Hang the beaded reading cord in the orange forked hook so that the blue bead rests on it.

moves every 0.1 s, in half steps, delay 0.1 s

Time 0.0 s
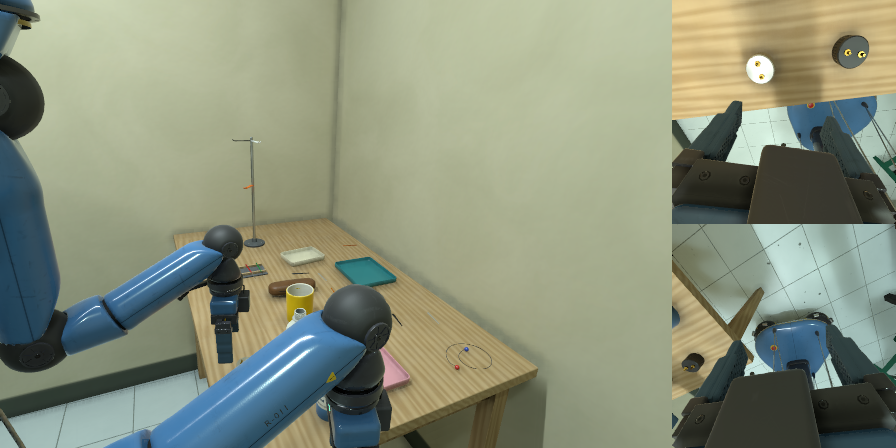C519 R508616337500600500513500401094e444582297 L449630420500600500513500401094e387596376

hold
B499502502
B497508508
B495516517
B492523525
B489530531
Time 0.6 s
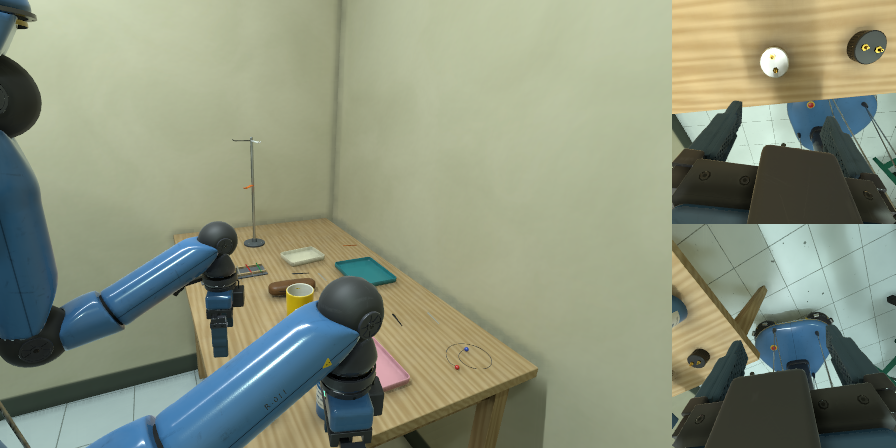C519 R506616346500600501517501401094e443582302 L443630426500600501517501401094e384596379

R496498506 B487536538
B486540543
B484542546
B483544547
B483545548
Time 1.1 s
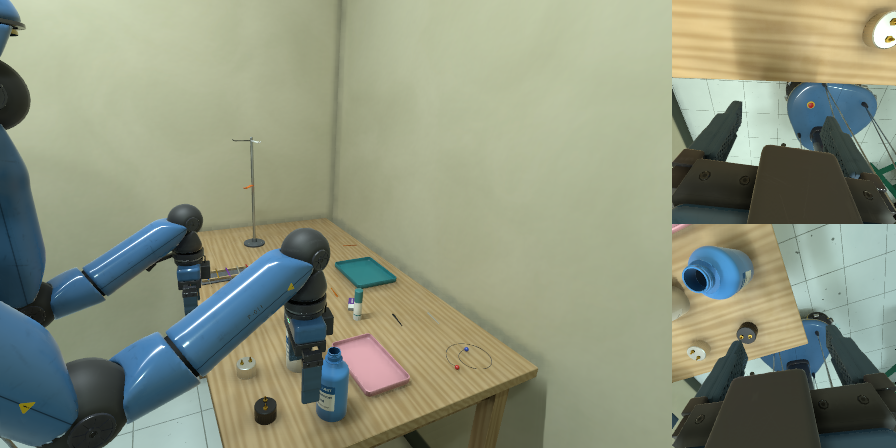C519 R489616386500600500532500405094e435582330 L415630455500600500532500405094e365596398

B483544548
B484542546
L499498498 B486539542
B488534536
B490527530
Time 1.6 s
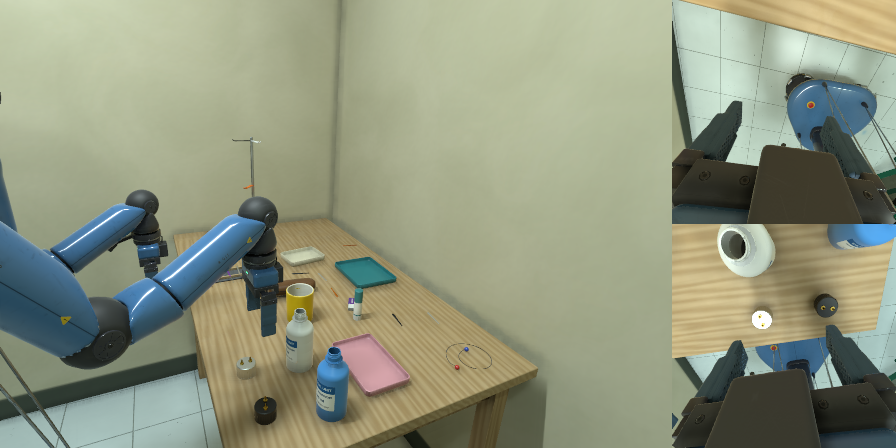C519 R463616426500600500548500412094e420582362 L378630481500600500548500412094e339596417

B493520522
B495513514
B498506507
B502502504
B508502507
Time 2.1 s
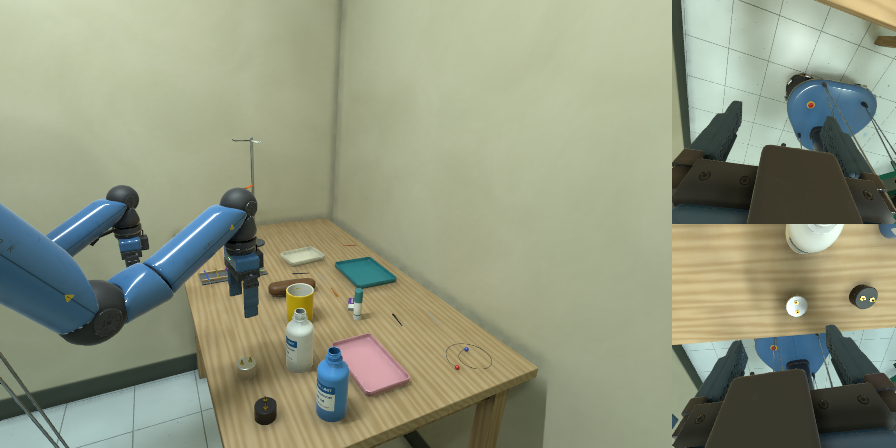C519 R453616438500600500553500415094e411582374 L364630488500600500553500415094e327596423

B513504513
B518506518
B522508523
B527510527
B530511532
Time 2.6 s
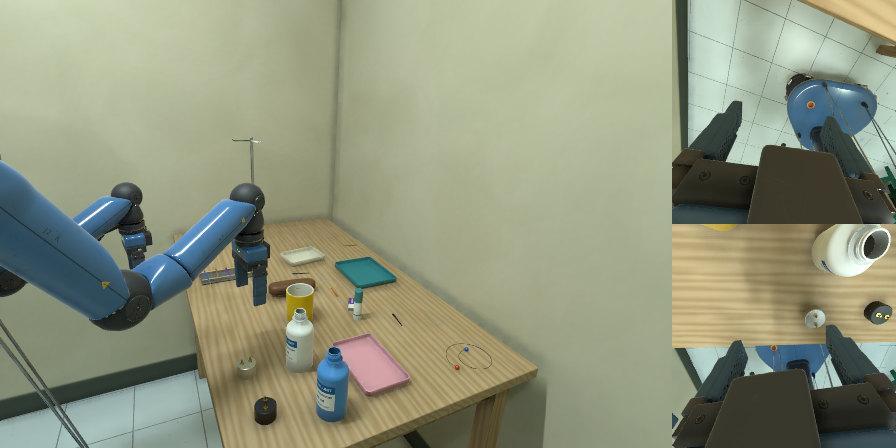C519 R454616453500600500559500419094e416583385 L363630497500600500558500419094e329596428

B533512535
B535513537
B537513538
B537514539
B537514539
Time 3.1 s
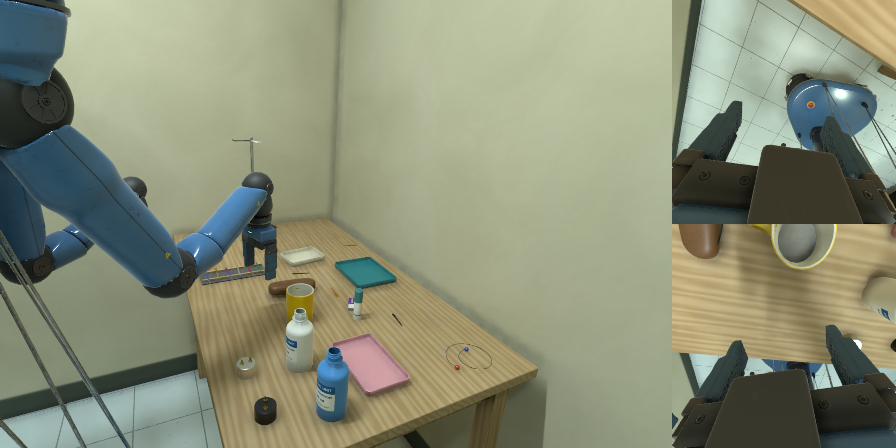C519 R454616484500600500569500428094e425582411 L357630516500600500569500428094e333596442

B536513538
B534512537
B532512534
B529510530
B525509526
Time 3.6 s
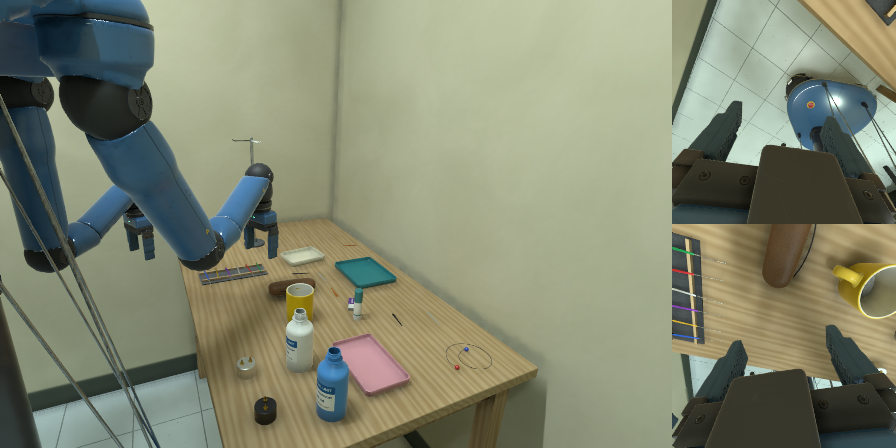C519 R448616516500600500579500438094e430582439 L348630533500600500578500438094e334596457

B520507522
B515505516
B510503511
B505502505
hold
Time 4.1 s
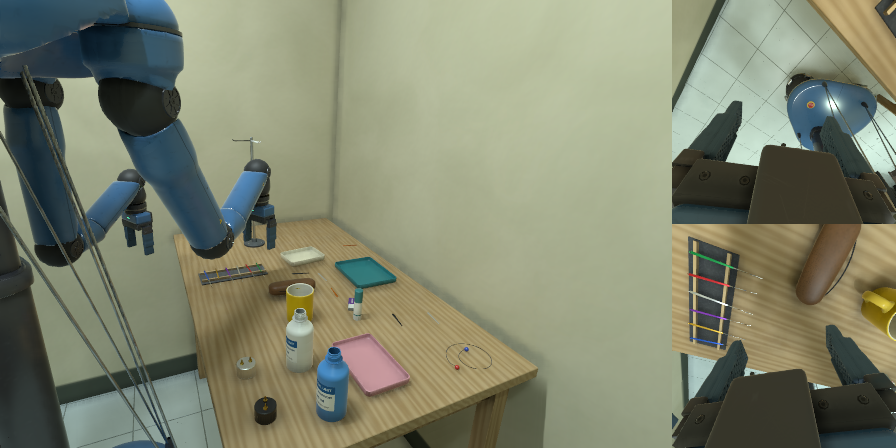C519 R444616530500600500582500443094e432582454 L343630541500600500582500443094e334596465

hold
hold
hold
hold
R509500496502502499460
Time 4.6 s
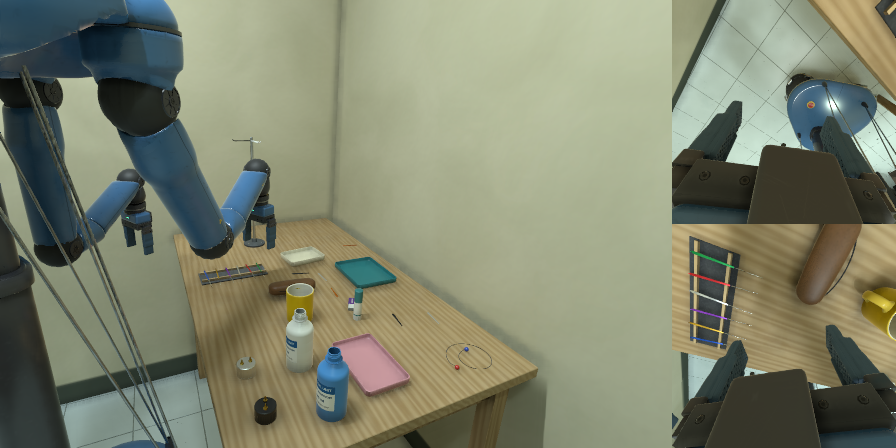C519 R444616529500600500582500443094e432582455 L343630540500600500582500443094e334596465

R523498489504502498460
R542498477505504496460
R562498468506508495500
R578500460508510494460
R587500456509510491460
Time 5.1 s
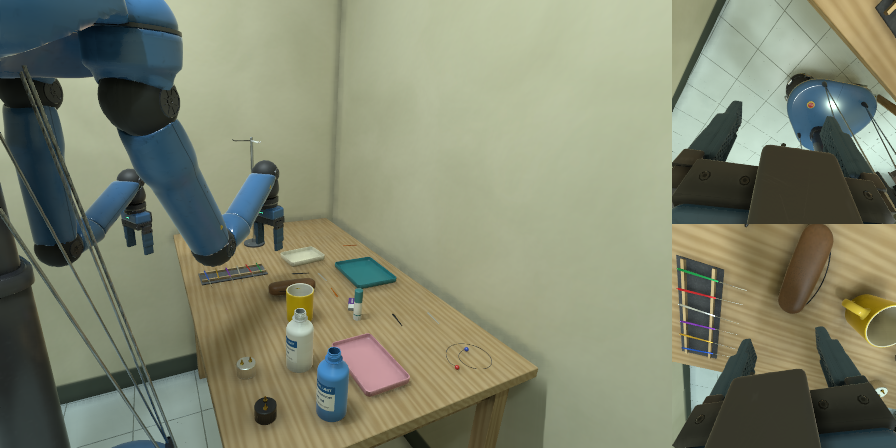C519 R455615524503600505580501440064e434585450 L343630541500600500582500443094e334596465

R591500454509510491468
R591498454509510491500
R591498454510510489500
R593500453510510489500
R593500453509512491500
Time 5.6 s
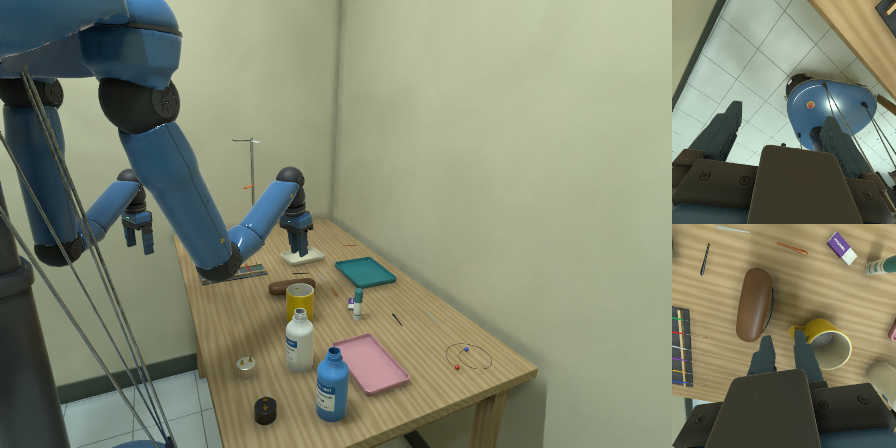C519 R481615512512598514574500432025e439589440 L343630541500600500582500443094e334596465

R592498456509512491500
R591498454508510489500
R591498454507510488500
R589498455508510489500
R591498454508510489500
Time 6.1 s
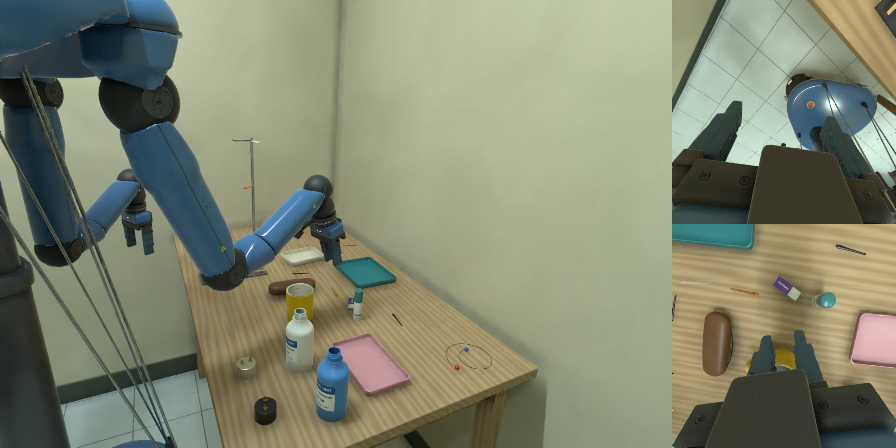C519 R506615500523595520566500425025e445590432 L343630541500600500582500443094e334596465

R591498454507512488500
R589498455507512488500
R591498454508510489500
R591498454508510489500
R591498454507512488500
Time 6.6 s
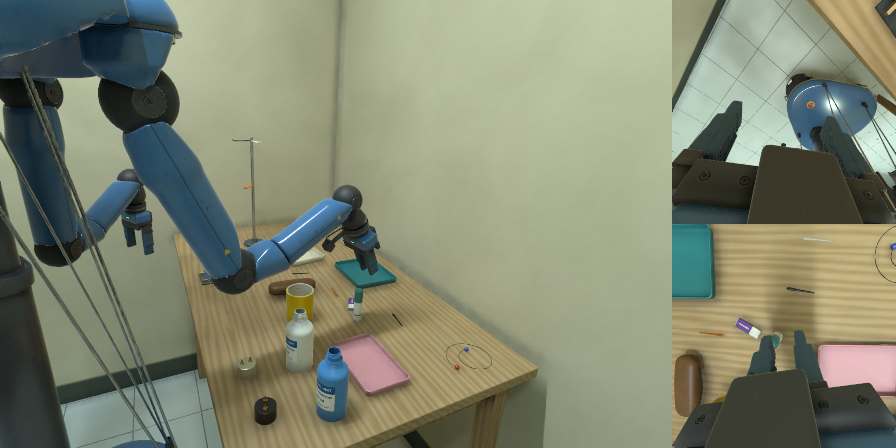C519 R532615487534591525558500419025e451590428 L343630541500600500582500443094e334596465

R591498454507512488500
R589498455507510488500
R592496456506510486500
R591498454506512486500
R591498454507510488500
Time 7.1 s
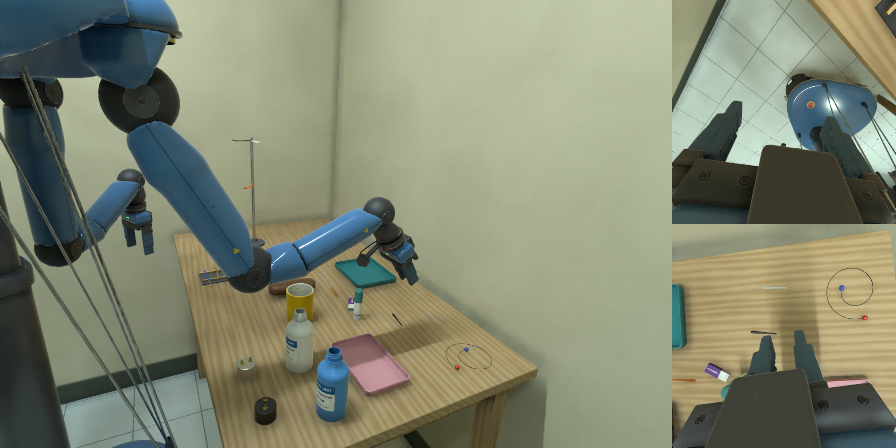C519 R558614475547584527550500413025e460587425 L343630541500600500582500443094e334596465

R589500455506508488500
R587504456505508491500
R579510462504506494500
R568516467502504495500
R547516477
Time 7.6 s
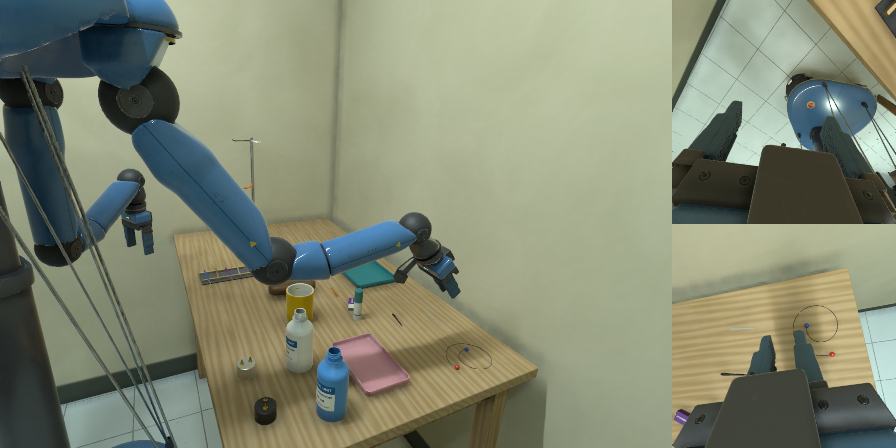C519 R581616463555579527544500410025e472581423 L343630541500600500582500443094e334596465

R527514487
R511508495
hold
hold
hold
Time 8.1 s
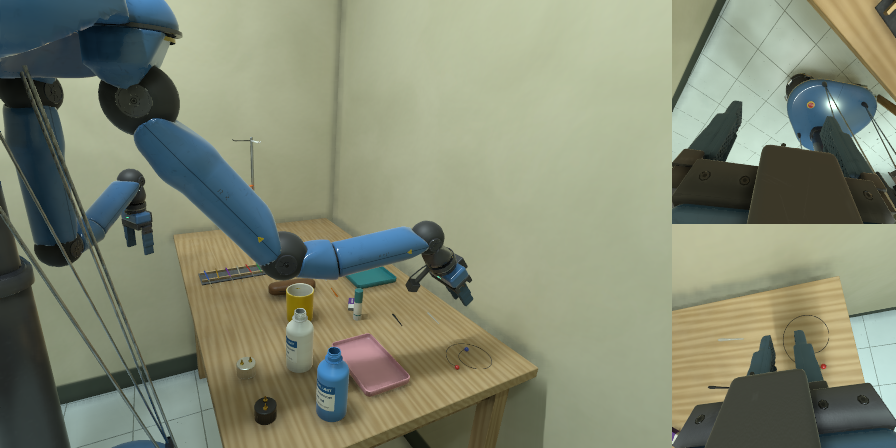C519 R587619460556579527543500410025e477577422 L343630541500600500582500443094e334596465

R500500500
R500504500 L500504500
R500514500e501514502 L500514500e500516500
R500528500e501532502 L500530500e500532500
R500542500e500542500 L500542500e500542500
R500552500e500542500 L500552500e500542496
